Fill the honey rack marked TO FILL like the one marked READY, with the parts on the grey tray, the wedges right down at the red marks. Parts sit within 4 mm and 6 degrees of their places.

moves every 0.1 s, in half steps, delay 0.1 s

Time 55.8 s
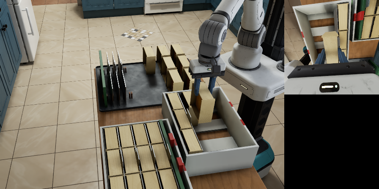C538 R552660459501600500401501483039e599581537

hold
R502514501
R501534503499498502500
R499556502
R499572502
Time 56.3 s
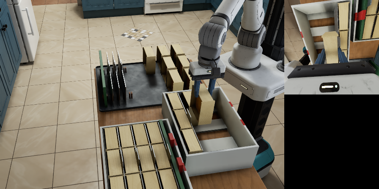C538 R552663459500600500402500483039e599581536

R499586502
R499592502
R499582502
R501564503
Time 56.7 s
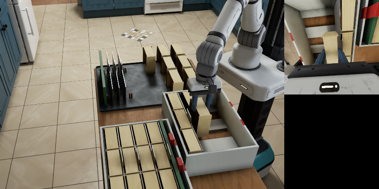C538 R551681460500600500402500482039e597584533

R501540503
R500520500500500500510
R500508500500500500506
R500504500
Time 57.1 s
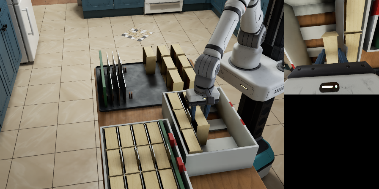C538 R551691460500600500402500482039e595587530

hold
hold
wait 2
R502480501
R502458501
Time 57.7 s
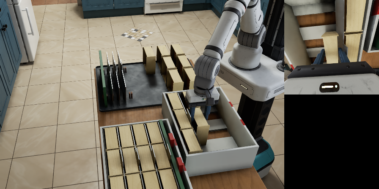C538 R551692460500600500402500482045e595587530

R501440503
R497438505500500500511
R489456526
R481478552
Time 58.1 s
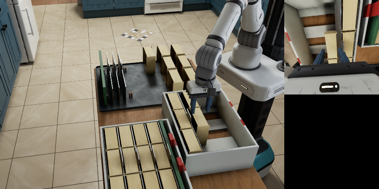C538 R551681461500600500402500482045e597584533

R473496577
R468502595
R465504604
R465504604
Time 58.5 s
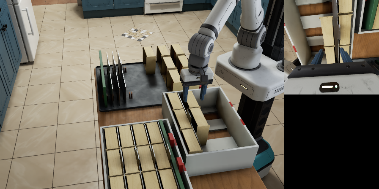C538 R546679476500600500402500482056e597578543

R464504602
R464504602
R463504603
R465504604
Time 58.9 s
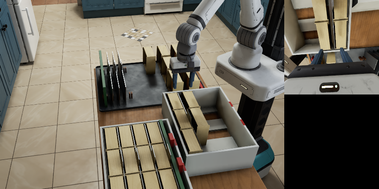C538 R537679498500600499402500482056e597574554

R466504603
R464504602502500501500
R463504603
R463504603
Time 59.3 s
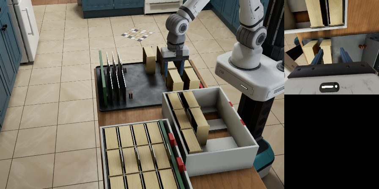C538 R529680520500600499402500482056e596571563

R464504602
R464504602
R464504602
R465504604
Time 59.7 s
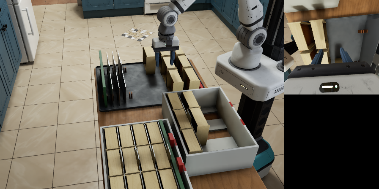C538 R521681543500600499402500482056e594571571

R465504604
R464504602
R464504602
R465504600
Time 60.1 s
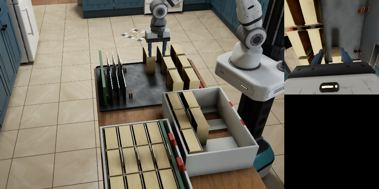C538 R513682565500600499402500482056e590572578

R469504584
R476502565
R487500539
R494498518
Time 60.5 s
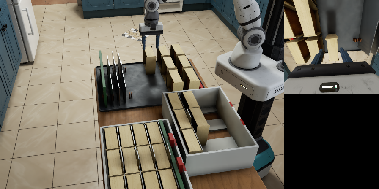C538 R506683583500600499402500482056e585574585

R498500503
R500500500
R500500500
hold
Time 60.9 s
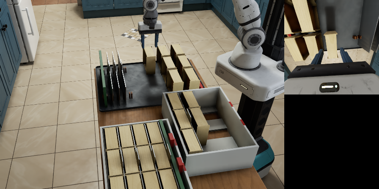C538 R505683586500600500402500482056e584574585

hold
R500518500
R497534501
R497542501
R497540501500500500477
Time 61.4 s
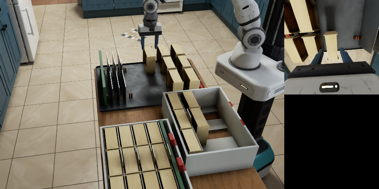C538 R505687586500600500402500482056e582575585

R500526500
R500512500
hold
R500500500
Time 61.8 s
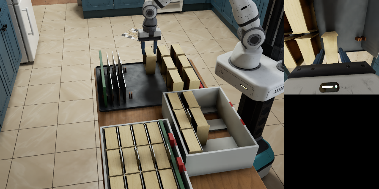C538 R505693586500600500402500482044e579577586

hold
hold
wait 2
R500480500
R502454501
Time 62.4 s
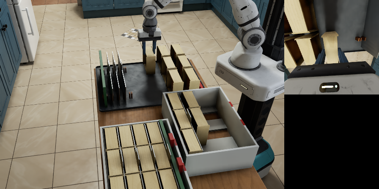C538 R505693586500600500402500482039e579577586

R502422501
R501400498
R502390492
R507394481
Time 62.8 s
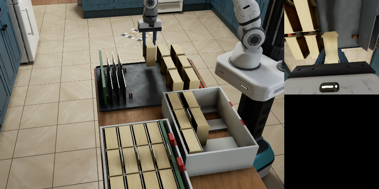C538 R505678586500600500402500482039e587573585

R515406458
R523422432
R528446412
R530468402
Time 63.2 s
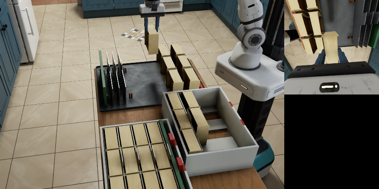C538 R508657577500600500402500482039e597569583

R533486396
R534494395
R534500395
R534502395
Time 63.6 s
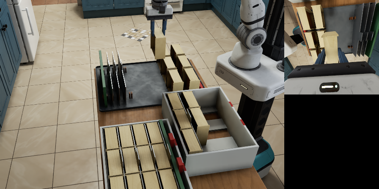C538 R515652555500600500402500482039e602567577

R535500393
R535500393
R534500395
R534500395
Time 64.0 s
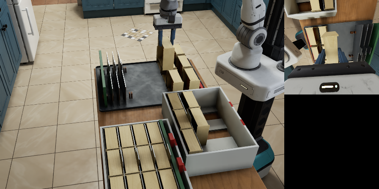C538 R523653532500600500402500482039e604567572

R534500395
R534500395
R532500394
R532500394
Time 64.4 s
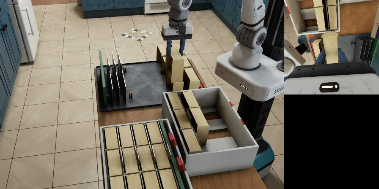C538 R531653509500600501402500482039e603569564

R534500395
R534500395
R534500395
R535500393
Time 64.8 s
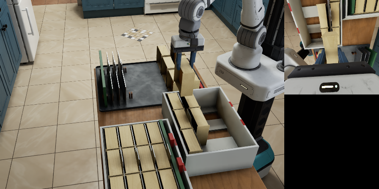C538 R538653486500600501402500482039e600573553

R534500395
R534500395
R534498395
R534500395
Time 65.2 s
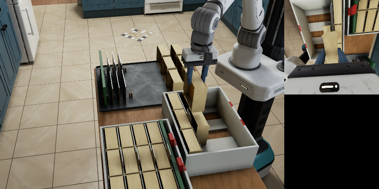C538 R546653463500600501402500482039e598580539

R534506395
R532514398
R525526422
R517534447
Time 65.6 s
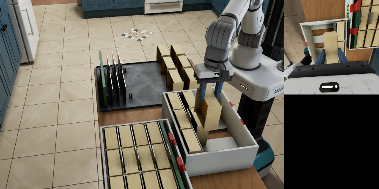C538 R554654440500600501402500482039e597591523

R508528475
R502516492
R500506500
hold
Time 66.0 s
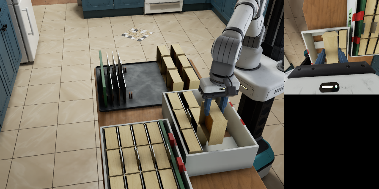C538 R556660433500600500402500482039e596597517

hold
hold
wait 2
R502516501499500502500
R501534503
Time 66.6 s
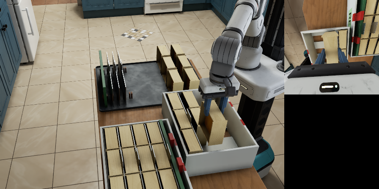C538 R556661433500600500402500482039e596597517

R501546503
R499556502
R499574502
R500586500
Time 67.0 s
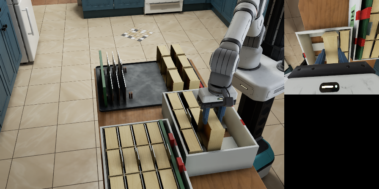C538 R556672433499600500402499482039e596597517

R500586500
R500576500
R500550500
R502526501500500500510
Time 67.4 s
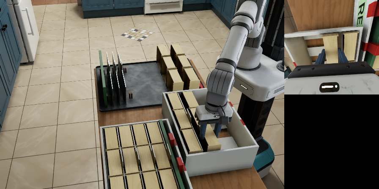C538 R556689433499600500402499482039e595601514

R500510500500500500506
hold
R500500500
hold
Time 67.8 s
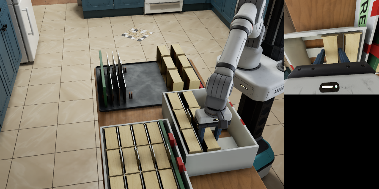C538 R556692433499600500402499482045e594602513

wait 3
R500480500
R498458503
R491444516
R478446534500500500473
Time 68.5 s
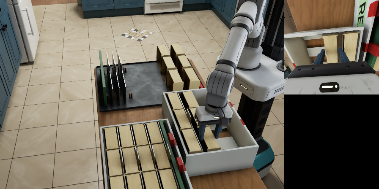C538 R556687433499600500402499482045e595601514

R460458557
R445474579
R439488589
R436496590
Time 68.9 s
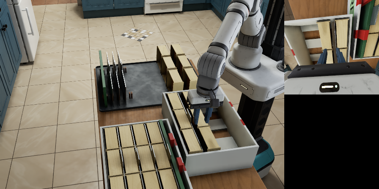C538 R548678445499600500402499482025e593593523

R436500590
R436500590
R439500589
R439500589501500503500
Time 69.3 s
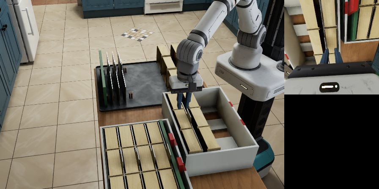C538 R534678464499600499402499482018e588587534

R439500589
R436500590
R436500590
R436500590
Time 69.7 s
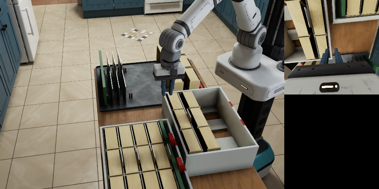C538 R520678483498600499402498482018e584584543

R437500588
R437500588
R439500589
R438500591
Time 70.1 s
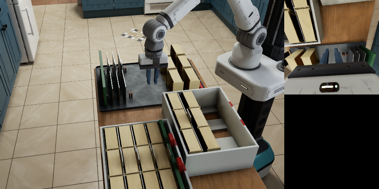C538 R505678503499600499402498482018e578584551

R436500590
R437500588
R437500588
R437500588
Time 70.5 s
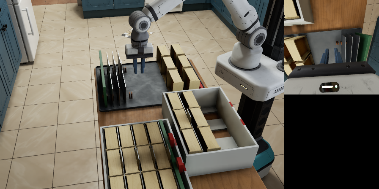C538 R491678522499600499402498482018e572586559

R436500590
R440500588
R448500574
R461500556
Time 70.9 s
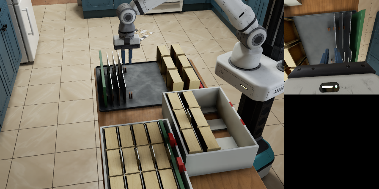C538 R477679541499600499402498482018e564590566

R476500533
R490498517
R497498505
hold
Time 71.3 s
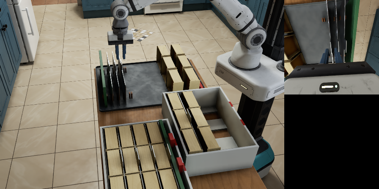C538 R471679550498600499402498482018e560593570

hold
hold
hold
R504518498
R505536496
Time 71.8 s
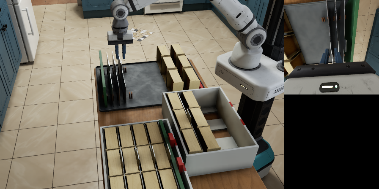C538 R471679550498600499402498482018e560593570

R504542498
R500540500500500500482
R500528500
R500512500
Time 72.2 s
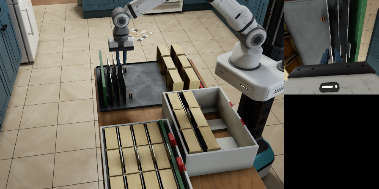C538 R472688549499600499402498482017e558595569

hold
R502500501
hold
hold
hold
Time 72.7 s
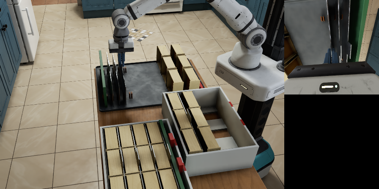C538 R472689549498600499402498482002e558595569

hold
R500482500
R500458500
R502426501
R502404501
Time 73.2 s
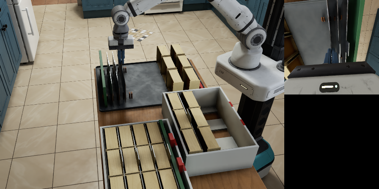C538 R472683549498600499402498482002e559594569

R500394500
R504396498
R515408486
R529422471
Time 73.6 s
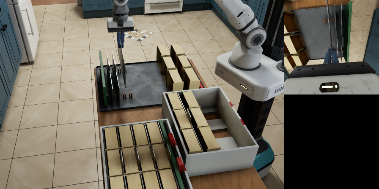C538 R473661549498600499402498482002e563590570

R548442449
R563460435
R572476428
R574488425
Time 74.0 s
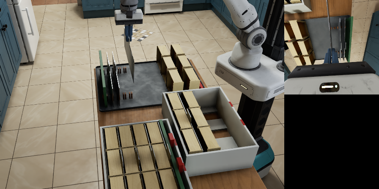C538 R484649537498600500402498482002e572583567

R572496424
R574498425
R574498425
R574498425
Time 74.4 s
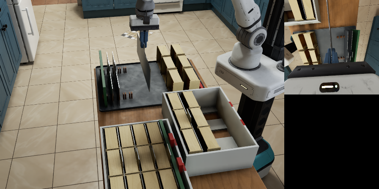C538 R500649521498600500402498482002e583577563

R573500422
R573500422
R574500425499500497500
R574498425
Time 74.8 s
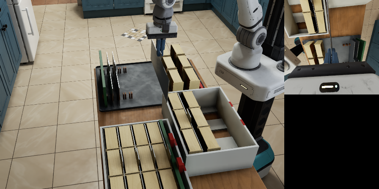C538 R516649504498600500402498482002e592574559

R574498425
R574498425
R574500425
R572500424
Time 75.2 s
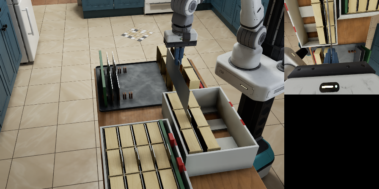C538 R533648488499600500402499482002e598573554

R572500424
R574500425
R574506425
R569514429
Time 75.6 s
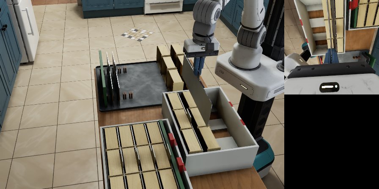C538 R549649472499600500402499482002e602574548

R552526447
R531534467
R514526485
R505514496
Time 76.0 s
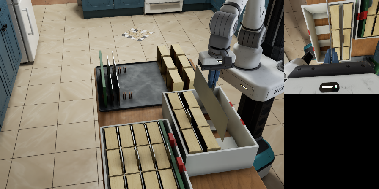C538 R559655461499600500402499482002e605576542

hold
R499500502
hold
hold
hold
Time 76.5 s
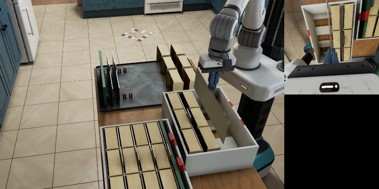C538 R559656461499600500402499482002e605576541

R501512498
R503528499498500499500
R503546499
R500558500
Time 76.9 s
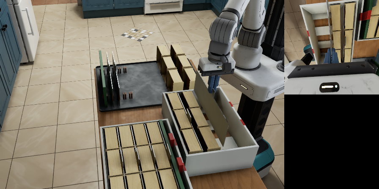C538 R559660461499600499402499482002e604577541

R500576500
R500590500
R499584502
R496566500
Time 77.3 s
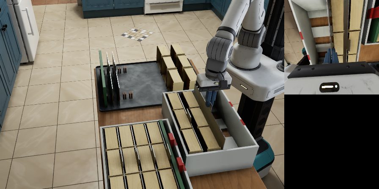C538 R559678461500600499402499482002e602580537

R487536499
R478514499
R476500498
R481498496
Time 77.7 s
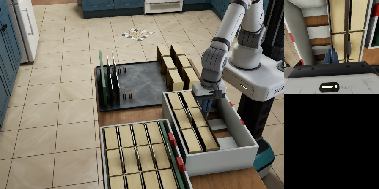C538 R556685461500600499402500483002e599583533

R492498498500500500500
R500500500500500496500
R503500502501500491500
R502502501502500489500
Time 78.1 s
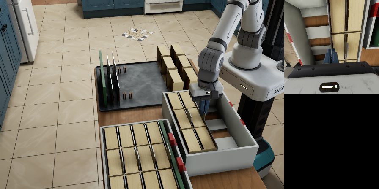C538 R555685460502600499402502482002e597584532

R503506499502500492500
R502510501502500497511
R502508501
R502504501
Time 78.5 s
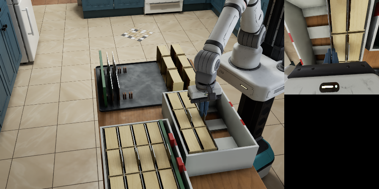C538 R555687460507600501402507483005e595586531

hold
hold
hold
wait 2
R497488510500500500540
